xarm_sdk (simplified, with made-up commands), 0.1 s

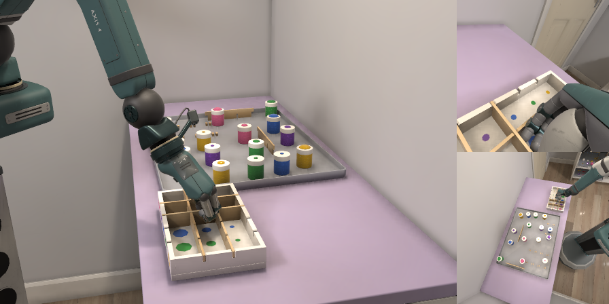R 108 -534 39, 34 -2 -94, -43 -89 -14, 18, tips 14 11 125, 20 46 120, 5 41 112. Base. Camera -596 -1022 504, 79 49 -37, 52 -85 -2
arm.set_servo_cartesian([108.4, -533.9, 39.5, -171.6, -18.3, -28.2])
arm.set_gripper_position(158)
arm.move_thumb(14.2, 10.9, 124.6)
arm.move_index(20.4, 46.0, 119.9)
arm.move_middle(5.0, 41.5, 111.6)
base.move(0.0, 0.0, 0.0)

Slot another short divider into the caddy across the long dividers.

arm.set_servo_cartesian([107.4, -535.7, 47.4, -171.5, -18.4, -28.2])
arm.set_gripper_position(181)
arm.move_thumb(13.7, 8.4, 123.9)
arm.move_index(20.1, 45.4, 119.7)
arm.move_middle(5.0, 41.8, 112.0)
base.move(-0.1, 0.0, 0.0)
